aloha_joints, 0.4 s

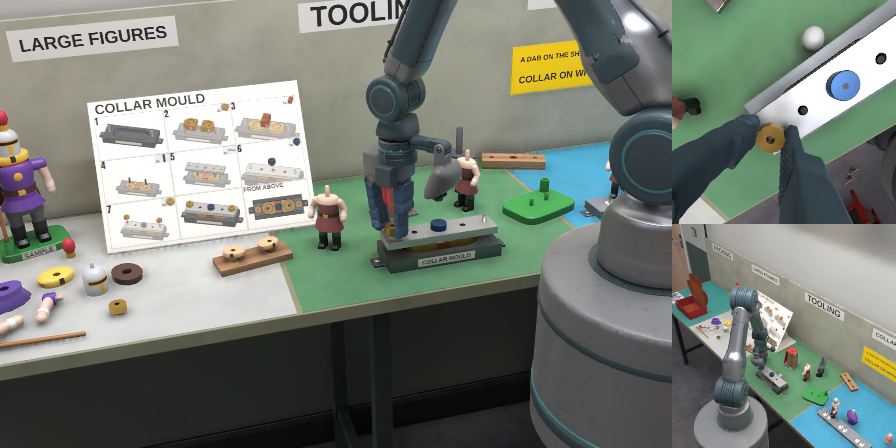R joints -24 32 124 -1 25 -91, 432 178 71, 0 -1 -100, -90 -43 1, 28. Torso joints 193. Base. Camera -608 779 691, 81 -37 -45, -44 -90 -5
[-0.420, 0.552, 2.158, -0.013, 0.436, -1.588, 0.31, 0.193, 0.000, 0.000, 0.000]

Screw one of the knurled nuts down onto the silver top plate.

[-0.440, 0.559, 2.144, 0.005, 0.435, -0.626, 0.01, 0.193, 0.000, 0.000, 0.000]
